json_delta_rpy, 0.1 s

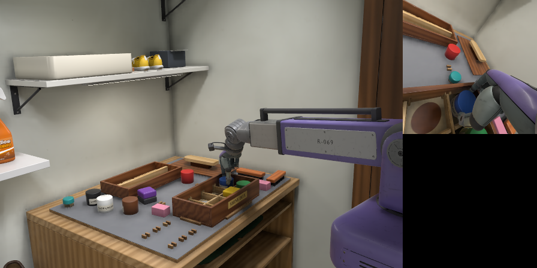R 729 -103 69, 1 1 -100, 84 -53 0, 25, tips 14 14 122, 15 74 123, 7 33 70, -8 29 64, -17 31 57. Base. Camera -205 810 535, 74 -63 -22, -66 -75 -3

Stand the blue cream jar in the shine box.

{"arm": {"grip": 0.10}}
